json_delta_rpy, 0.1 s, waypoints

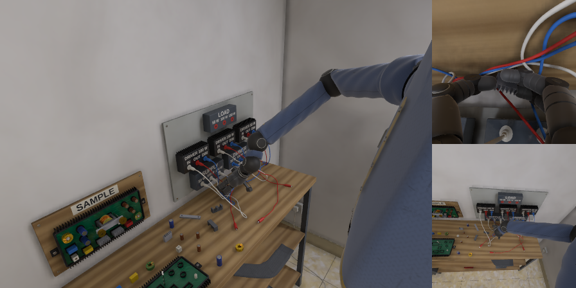R 790 -320 18, 61 -12 -78, 19 98 0, 17, tips 0 -23 158, 15 4 158, -15 29 160. Base. Camera 113 538 750, 60 -70 -40, -77 -63 -6

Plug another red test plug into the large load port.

{"arm": {"position": {"x": -6.7, "y": -5.5, "z": -2.7}, "rotation": {"roll": 0.9, "pitch": 6.5, "yaw": 2.3}, "grip": 0.01, "thumb": {"thumb_x": 0.0, "thumb_y": 4.4, "thumb_z": -1.9}, "index": {"index_x": 0.0, "index_y": -0.1, "index_z": 0.0}, "middle": {"middle_x": 0.0, "middle_y": -6.9, "middle_z": -1.9}}, "base": {"forward": -0.3, "left": 0.0, "turn_left": 0.0}}
